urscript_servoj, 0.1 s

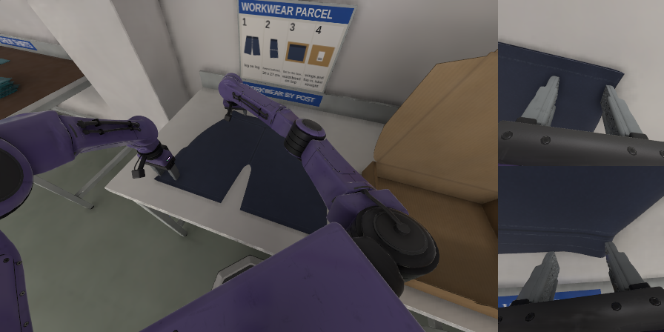R joints 79 19 110 42 -107 -90 81, 761 -285 37, 42 -27 -86, 54 84 0, 62. L joints 132 -10 14 82 10 -57 -7, 557 94 14, 0 0 -100, 68 74 0, 57. Torso joints 636. Base. Head -26 54. Camera 115 -32 542, 53 -25 -81, -44 -90 0
servoj([1.3807, 0.3372, 1.9262, 0.7263, -1.8730, -1.5634, 1.4202]) # right
rq_move(87) # right
servoj([2.2964, -0.1778, 0.2520, 1.4260, 0.1723, -1.0032, -0.1147]) # left
rq_move(100) # left
set_torso([0.636])
set_base([0.000, 0.000, 0.0000])
set_head([-0.4506, 0.9486])

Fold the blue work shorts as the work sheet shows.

servoj([1.3824, 0.3319, 1.9260, 0.7164, -1.8736, -1.5605, 1.4154]) # right
servoj([2.2939, -0.1813, 0.2527, 1.4312, 0.1704, -0.9936, -0.1148]) # left
rq_move(122) # left
set_base([0.000, 0.000, -0.0001])
